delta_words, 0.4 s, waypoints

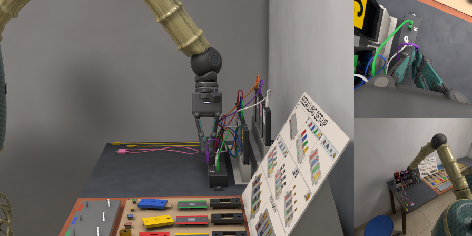R 69 447 1518, -2 94 -33, -100 -1 3, 7. Base. Camera 521, -1 23 97, 100 3 0

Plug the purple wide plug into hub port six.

R right 1 up 2 away 11 tipaway 0 close 2 B500500500
